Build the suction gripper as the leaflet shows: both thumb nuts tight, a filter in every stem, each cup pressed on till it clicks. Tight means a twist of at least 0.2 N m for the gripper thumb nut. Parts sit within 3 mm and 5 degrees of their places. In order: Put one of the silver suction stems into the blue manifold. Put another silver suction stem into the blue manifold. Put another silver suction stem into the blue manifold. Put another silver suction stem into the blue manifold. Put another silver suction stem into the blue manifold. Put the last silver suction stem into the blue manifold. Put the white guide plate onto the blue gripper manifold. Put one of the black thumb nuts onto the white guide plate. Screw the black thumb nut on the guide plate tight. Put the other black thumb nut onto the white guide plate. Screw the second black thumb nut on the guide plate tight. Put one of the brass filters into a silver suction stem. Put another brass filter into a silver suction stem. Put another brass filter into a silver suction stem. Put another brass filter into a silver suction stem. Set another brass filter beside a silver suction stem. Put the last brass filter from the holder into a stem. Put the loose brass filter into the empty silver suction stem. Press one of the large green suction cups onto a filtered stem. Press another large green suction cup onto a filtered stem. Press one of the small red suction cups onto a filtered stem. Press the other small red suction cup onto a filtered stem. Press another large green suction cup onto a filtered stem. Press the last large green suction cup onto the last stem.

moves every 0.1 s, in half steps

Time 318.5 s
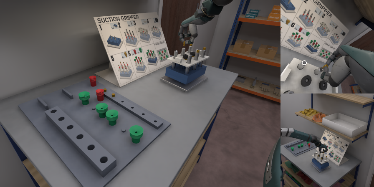C532 R552548436497600505453495588002t518534606i519556608m506545563e609468336

R502506499
R502512499
R500512500
R500510500
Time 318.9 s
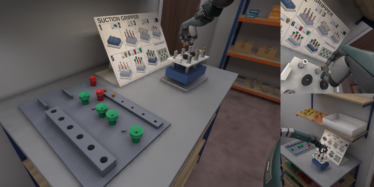C532 R552550436497600505453495588002t518534606i519556608m506545563e609468337

R499510498
R500512500
R500514500
R500514500
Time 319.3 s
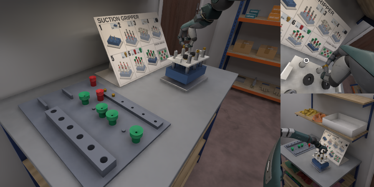C532 R552552436497600505453495588002t518534606i519556608m506545563e608469337

hold
hold
hold
Rt500502499i500498499
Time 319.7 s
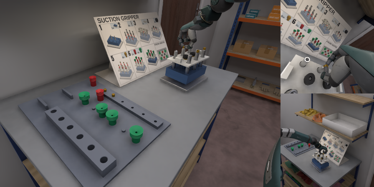C532 R552553436497600505453495588002t518534606i519556608m506545563e608469338

Rt500500499i500499500
Rt500498500i500502500
Rt500495502i500504500
Rt499491501i499511499m500499503
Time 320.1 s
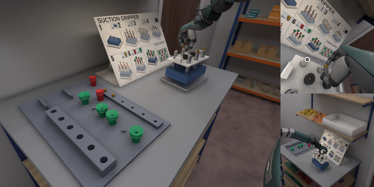C532 R552553436497600505453495588005t518532607i518558608m506545563e608469338

Rt499491501i499511499m500499506
Rt500497499i499507499
Rm500500506
R500496500t500502499i500499500m500500506
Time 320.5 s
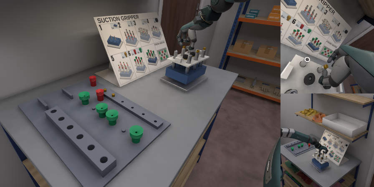C532 R552553436497600505453495588016t517525607i517568607m506544569e608469338

R500492500
R500486500m500500503
R499478498
R492476492500498500500
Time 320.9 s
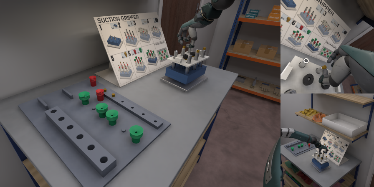C532 R552551436497600505453495588014t517526606i517567607m506543574e609469337

R481484483500494500500
R464496468500490500500
R450506454500486500500
R436516441500482500500
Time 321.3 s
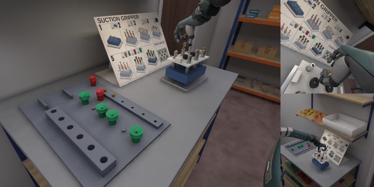C532 R545549430497600505448495585014t517526606i518567607m506543574e608468334

R424522434500480500500
R417526432500478500500
R415530432500478500500
R413534433500478500500
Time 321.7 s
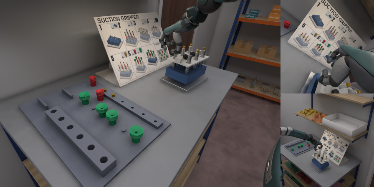C532 R530554417497600505435495576014t517526606i518567607m506543574e605468333

R413536433498478501500
R413536433498480501500
R413538433501480502500
R413538433501480502500
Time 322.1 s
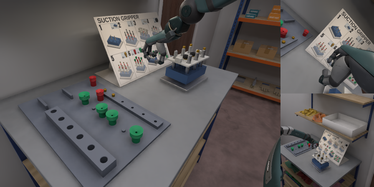C532 R513562404497600504425495565014t517526606i518567607m506543574e598470335

R413536433501480502500
R412534431500480500500
R414532430500480500500
R418530436501482502500
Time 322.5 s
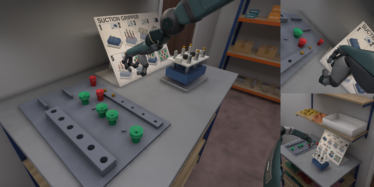C532 R497568393496600503417495555014t517526606i518567607m506543574e588474336

R426528442501484502500
R439524451498488501500
R451520460498490501500
R465518470501492502500
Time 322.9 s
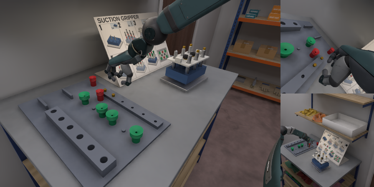C532 R482574381496600502411495545014t517526606i518567607m506543574e579478336

R478516479
R487512489
R492510494
R497506497500500500500
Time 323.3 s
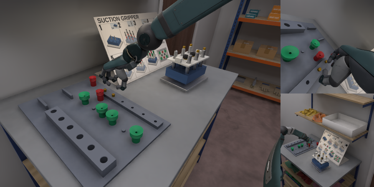C532 R479577378495600502410494543014t517526606i518567607m506543574e577480336

R499502498
hold
hold
R498510501t500504500i500495500
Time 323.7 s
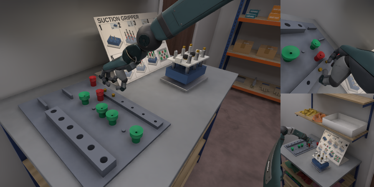C532 R479578378495600502410494543014t517526606i518567607m506543574e577480336

R498522501
R498532501t500504500i500495500
R500536500t500503500i500495500
R500530500i500495500
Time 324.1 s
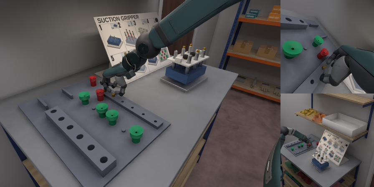C532 R478584378495600502410495543006t517531606i518561608m506543574e574482337

R500520500t500498500i500495500
R502510499t500496500i501495500
Ri501495500
Ri501495500
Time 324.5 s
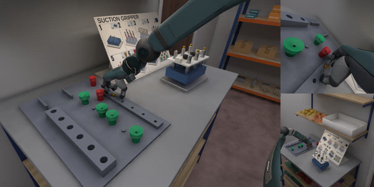C532 R479586378495600502410494543006t517528606i519555608m506543574e573483337

R500500500t501500500i500499500
Rt500503499i500498498m500500499
Rt500505498i500497497m500500497
hold
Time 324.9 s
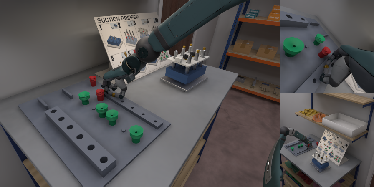C532 R478586378495600502410495543004t518530606i519555608m506543573e573483337

Rt501504499i501496498m500500497
Ri501495498m500500497
Rt500502500m500500497
Rm500500497
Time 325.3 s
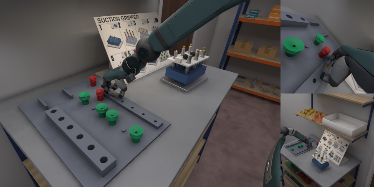C532 R479586378495600502410495543002t518533606i519555608m506544569e573483337

R500498500m500500497
R500490500
R502482499m500500497
R507472502
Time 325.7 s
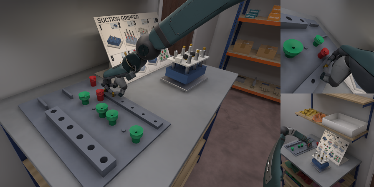C532 R479584378495600502410494543002t518533606i519555609m506544565e574482337

R517466508500502500500
R538462518500506500500m500501498
R562464528500510500500
R582462540500514500500
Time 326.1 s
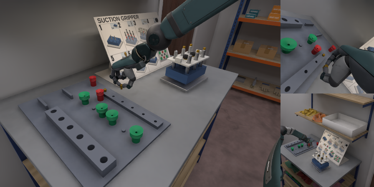C532 R488576382495600503412494548002t518533606i519555609m506545563e581477335

R591460545499516498500
R598458547499518498500
R599458549499518498500
R599456549499520498500
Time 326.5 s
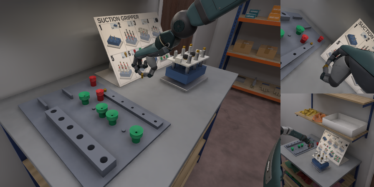C532 R508568391495600503419494559002t518533606i519555608m506545563e594471333

R599454549500520500500
R599454549500522500500
R601454551499522498500
R601454551499522498500
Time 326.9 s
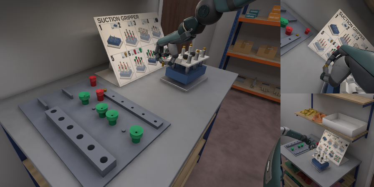C532 R527558401496600504429494570002t518533606i519555608m506545563e607467327

R601456551499522498500
R596462548499522498500
R587468544499520498500
R571474538499518498500
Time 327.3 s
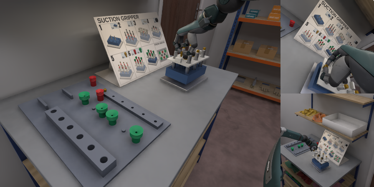C532 R545551409497600504441495580002t518533606i519555608m506545563e615465321

R556480530499514498500
R541488522502510499500t499500499
R531492516502506499500
R522496511t499498500i500496498m500500501
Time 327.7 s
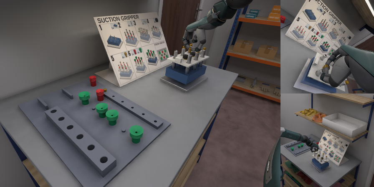C532 R552548413497600505446494584003t517532606i519555608m506545563e617465319

R513500509499502498500t500499500i501497498m500500503
Rm500499504
R502500501500502500500
Rm500500502
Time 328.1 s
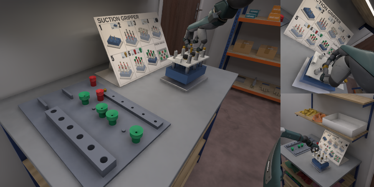C532 R554548413497600504447495584003t517531606i519554608m506544567e617465319

hold
R500502500
R501506498
R501510496
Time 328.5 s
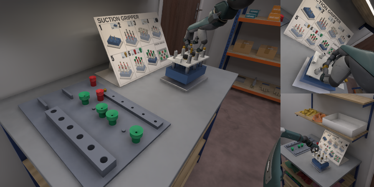C532 R554549413497600505447495584004t517531606i519554608m506544567e617465319

R501508496
R499508498t500501499
R500510500500500500500
R500512500
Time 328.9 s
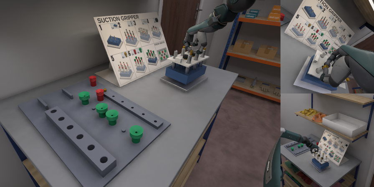C532 R554551413497600504447495584004t517531606i519554608m506544567e617465319

R500514500
R500514500t500502500
Ri500497499m500500499
hold
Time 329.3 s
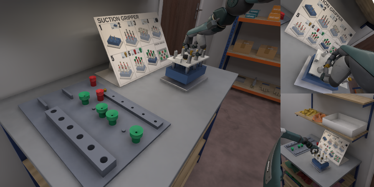C532 R554553413497600504447495584002t517532606i519554608m506544567e617465320

hold
Ri500497498m500500499
Ri500498499
Rt500500499i500499500
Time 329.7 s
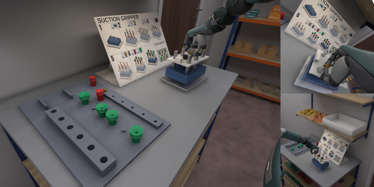C532 R554553413497600504447495584002t517532606i519554607m507544566e617465320

Rt500498500i500502500m500500501
Rt500496501i500504500
Rt499493501i499510500
Rt499491501i498514500m500499503
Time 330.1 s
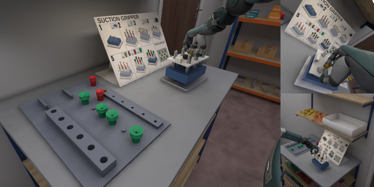C532 R554553413497600504447495584011t517527607i518560607m507544567e617465320

R500498500t500496500i499510500m500499505
Rt500501499i499505500m500500506
hold
R500494500m500500503
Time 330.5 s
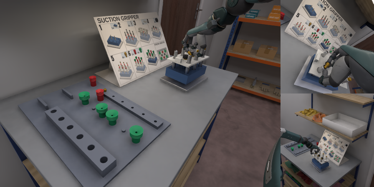C532 R554553413497600504447495584015t517525606i517568607m507544573e617465320

R500488500t500501500
R498478499
R491478496500498500500
R475488492500494500500
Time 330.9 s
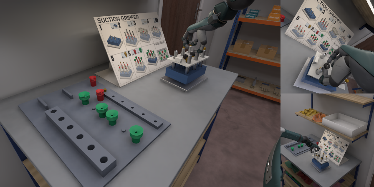C532 R552549412497600505446494584015t517526606i517568607m507543574e617465319

R455504488500488500500
R434518479500484500500
R416528474500480500500
R402534469500478500500
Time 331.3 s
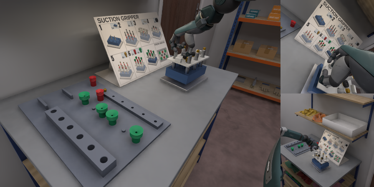C532 R541552409497600504438495578015t517526606i517568607m507543574e614465323

R395536465500478500500
R392534464501478502500
R392534462501480502500
R390534462499480502500
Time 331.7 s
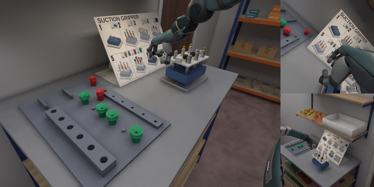C532 R517560402497600504425495566015t517526606i517568607m507543574e603468330

R390534462501480502500
R392536462501482502500
R392536462501482502500
R392536464501484502500
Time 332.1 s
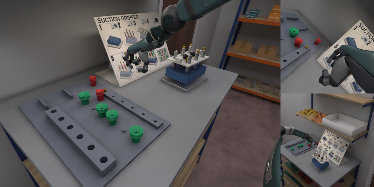C532 R495567395496600503417495555015t517526606i517568607m507543574e590473336

R394534463501484502500
R401530465501486502500
R410526469501488502500
R428522474498492501500
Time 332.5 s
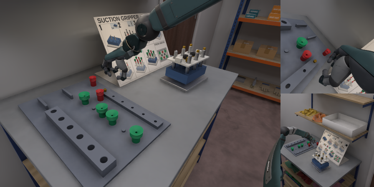C532 R476574389496600503412495547015t517526606i517568607m507543574e576481339

R447520481498494501500
R465516487501496502500
R477514492
R486510494501498502500
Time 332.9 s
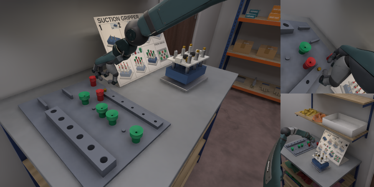C532 R470576386496600502411495545015t517526606i517568607m507543574e570486340

R493508496
R498504499
hold
hold
R500510500t501505500i501495500
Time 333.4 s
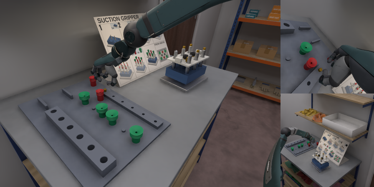C532 R469578386495600502411495545015t517526606i517568607m507543574e569487340

R501522502
R501532502
R500536500i500495500
R500530500t500501500i500495500
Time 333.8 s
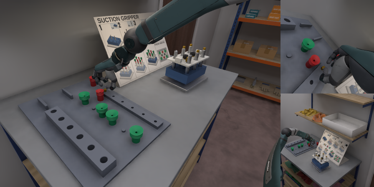C532 R469583386495600502411495545007t518531606i518563608m507543574e567489341

R500522500t500501500i500495500
Rt500503500i501495500
Rt500504500i501495500
Rt500504500i500498500
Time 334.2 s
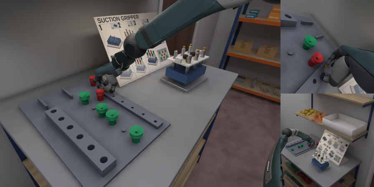C532 R469586386495600503411494545002t518533607i519557608m507543574e566490342

Rt500500499i500499499
Rt500502498i500497498m500500497
Ri501496497
Rt501504498i501496498m500500497
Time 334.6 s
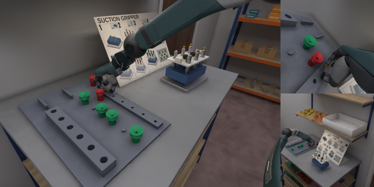C532 R469586386495600502411495545001t517534606i519557608m507543572e566490342

Rt501504498i501496498m500500497
Rm500500497
R500492500m500500497
R502484499t500503499m500500497
